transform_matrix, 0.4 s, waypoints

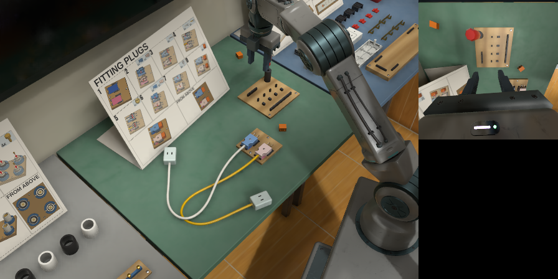R 554 -316 915, -1 0 -100, -97 23 1, 44. Base. Camera 147 788 1932, 30 -57 -76, -90 -44 -2
matrix: -0.228 -0.974 -0.006 0.554 -0.974 0.228 0.001 -0.316 0.000 0.006 -1.000 0.915; gripper: 0.044
base: 0.000 0.000 0.000

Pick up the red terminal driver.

matrix: -0.206 -0.979 -0.001 0.553 -0.979 0.206 -0.005 -0.406 0.005 0.000 -1.000 0.941
